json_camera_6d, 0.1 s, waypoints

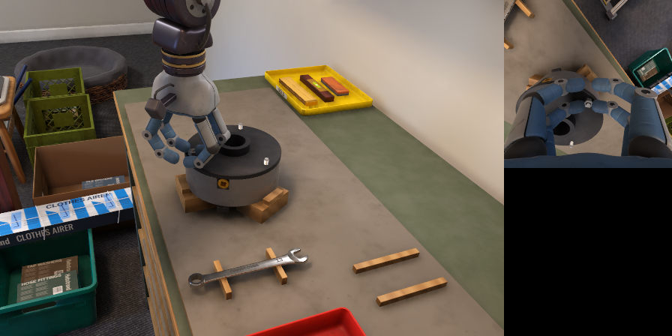R -101 -14 691, -5 83 56, -94 -23 25, 8, tips 19 -11 131, 18 13 131, -18 13 131, -18 -13 131. Base. Camera 483, 4 -83 -56
{"arm": {"position": [-0.101, -0.014, 0.691], "rotation": [-0.337, 0.515, -0.788, -0.940, -0.229, 0.252], "gripper": 0.008, "thumb": [0.019, -0.011, 0.131], "index": [0.018, 0.013, 0.131], "middle": [-0.018, 0.013, 0.131], "ring": [-0.018, -0.013, 0.131]}, "base": [0.000, 0.000, 0.000]}

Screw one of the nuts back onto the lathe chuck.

{"arm": {"position": [-0.099, -0.014, 0.690], "rotation": [-0.156, 0.548, -0.822, -0.986, -0.129, 0.101], "gripper": 0.000, "thumb": [0.018, -0.007, 0.131], "index": [0.018, 0.008, 0.131], "middle": [-0.018, 0.010, 0.131], "ring": [-0.018, -0.010, 0.131]}, "base": [0.000, 0.000, 0.000]}
